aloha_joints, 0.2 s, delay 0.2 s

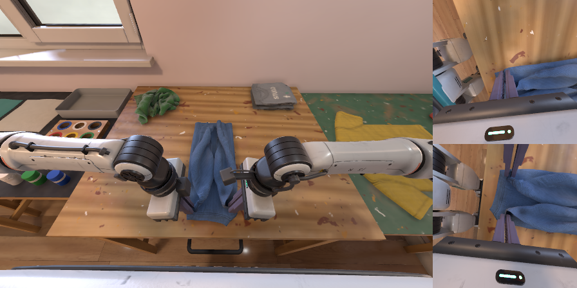R joints 71 38 -89 131 -109 77 3, 293 -46 838, -1 26 -97, 100 0 -1, 4. L joints 74 41 -91 134 73 -80 3, 290 84 837, 0 -17 -98, 100 0 0, 6. Torso joints 342. Base. Camera 145 1 1306, 64 1 -77, 1 -100 0
[1.290, 0.716, -1.593, 2.335, 1.269, -1.393, 0.057, 0.05, 1.245, 0.656, -1.558, 2.292, -1.895, 1.336, 0.055, 0.03, 0.342, 0.000, 0.000, 0.000]

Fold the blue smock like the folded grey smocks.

[1.288, 0.719, -1.595, 2.330, 1.267, -1.391, 0.052, 0.06, 1.245, 0.660, -1.557, 2.297, -1.896, 1.337, 0.057, 0.13, 0.342, 0.000, 0.000, 0.000]
